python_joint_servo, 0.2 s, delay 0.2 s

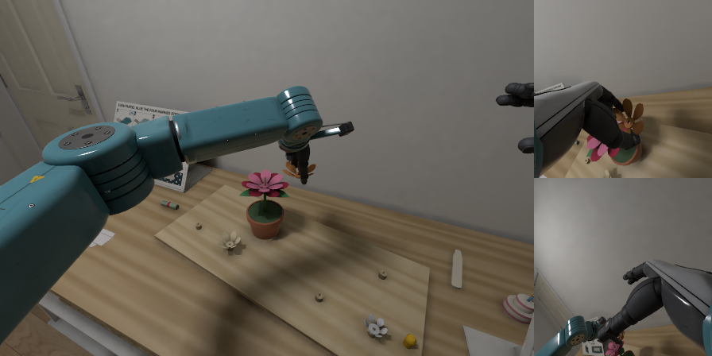R joints 39 43 7 126 75 -50 76, 503 -211 456, 26 97 -3, 94 -24 23, 96, tips 15 -12 123, 21 106 124, 4 106 125. L joints 103 12 -87 68 54 -79 87, 680 55 241, 14 -17 -98, -91 -42 -6, 34, tips 15 -13 124, 15 -80 125, 6 -44 73. Torso joints 274. Base. Camera 168 20 549, 82 19 -54, 22 -97 0
right.servo_j([0.681, 0.747, 0.118, 2.194, 1.302, -0.865, 1.329])
right.gripper.move(0.096)
right.move_thumb(0.015, -0.012, 0.123)
right.move_index(0.021, 0.106, 0.124)
right.move_middle(0.004, 0.106, 0.125)
left.servo_j([1.801, 0.203, -1.520, 1.187, 0.940, -1.373, 1.526])
left.gripper.move(0.034)
left.move_thumb(0.015, -0.013, 0.124)
left.move_index(0.015, -0.080, 0.125)
left.move_middle(0.006, -0.044, 0.073)
torso.move(0.274)
base.move(0.000, 0.000, 0.000)

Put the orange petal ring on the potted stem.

right.servo_j([0.682, 0.748, 0.118, 2.194, 1.301, -0.865, 1.330])
left.servo_j([1.791, 0.405, -1.473, 1.243, 1.051, -1.273, 1.147])
left.gripper.move(0.031)
left.move_thumb(0.015, -0.015, 0.124)
left.move_index(0.015, -0.077, 0.125)
